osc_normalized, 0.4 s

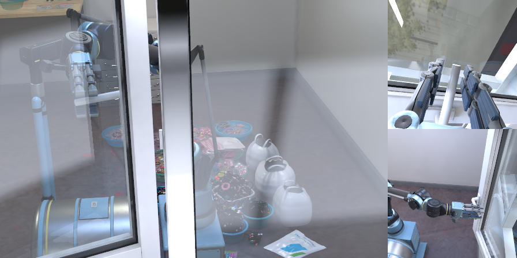R -32 -809 1419, 13 -97 -18, -6 17 -98, 40. Camera 85 -2171 1927, 8 91 -40, 99 -10 -3

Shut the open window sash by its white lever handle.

[-0.003, -0.009, 0.002, 0.001, -0.012, 0.000, 1.00]
